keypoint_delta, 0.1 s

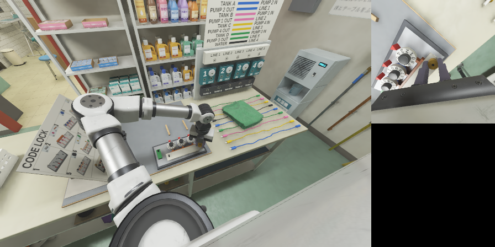R 78 563 371, 0 100 0, 96 0 -29, 23. Base. Camera 630, 0 73 68, 100 0 0

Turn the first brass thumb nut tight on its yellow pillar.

R501499500516500512484500489
